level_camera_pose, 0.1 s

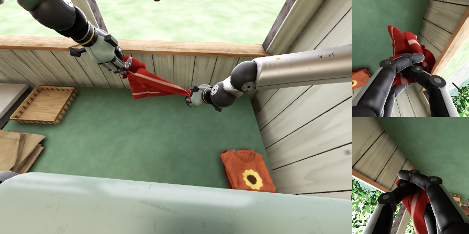R 71 477 414, -31 74 60, -50 41 -76, 0, tips 0 7 140, 23 -11 140, 0 18 151, -23 -13 140. L -191 315 429, 25 87 42, -6 -42 90, 0, tips 0 -5 140, 23 13 139, 0 -18 151, -23 10 140. Base. Head 5 57. Camera 801, 0 84 54, 100 0 0
R518619353469574560450541424000t500500500i500500500m500500500r500500500 L452579357525587542494458590000t500500500i500500500m500500500r500500500 B500500500 E500500

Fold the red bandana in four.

R521611354472578556459543419000t500513490m500468487 L451580357t500484488i500501500m500529488 E500499
